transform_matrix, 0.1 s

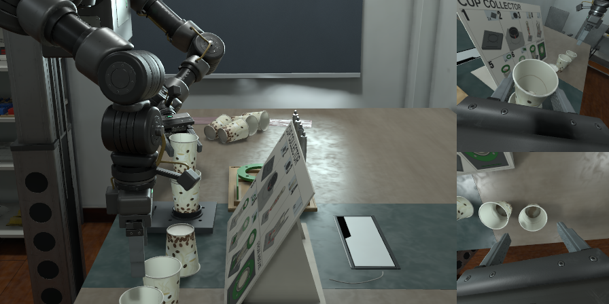R 238 -748 176, -1 0 -100, 6 -100 0, 90. L 295 -273 191, 40 -86 -31, -91 -42 1, 62. Base. Camera 352 -1556 625, 4 94 -33, 100 -4 -1
right matrix: 0.998 0.060 -0.013 0.238 0.060 -0.998 0.000 -0.748 -0.013 -0.001 -1.000 0.176; gripper: 0.090
left matrix: 0.138 -0.908 0.395 0.295 -0.282 -0.419 -0.863 -0.273 0.949 0.008 -0.314 0.191; gripper: 0.062
base: 0.000 0.000 0.000

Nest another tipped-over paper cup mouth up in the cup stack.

left matrix: 0.139 -0.908 0.395 0.295 -0.281 -0.418 -0.864 -0.273 0.950 0.009 -0.313 0.166; gripper: 0.061
